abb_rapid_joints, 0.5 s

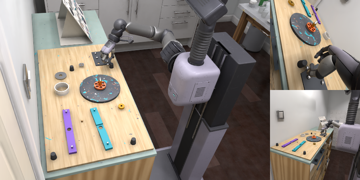R joints 126 118 71 123 -81 -76 -26, 341 -355 50, 0 0 -100, 84 54 1, 12, tips 14 22 90, 14 57 92, 5 36 62, -8 34 56. Torso joints 719. Base. Camera 615 756 898, -28 -69 -67, -95 30 9
MoveAbsJ [125.8,118.2,70.8,122.8,-80.8,-75.9,-25.5], vmax, fine, tool0;
g_MoveTo 11.8;
Set_thumb [14.4,22.0,90.2];
Set_index [14.5,56.7,91.8];
Set_middle [5.3,36.2,62.3];
Set_ring [-8.4,33.8,55.5];
Set_torso [719.2];
Set_base [0.0,0.0,0.0];

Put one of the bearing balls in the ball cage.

MoveAbsJ [124.7,120.7,69.8,122.2,-82.7,-74.1,-26.6], vmax, fine, tool0;
g_MoveTo 11.7;
Set_thumb [14.5,21.8,90.2];
Set_index [14.5,56.7,91.7];
Set_middle [5.2,36.5,62.7];
Set_ring [-8.4,33.8,55.6];
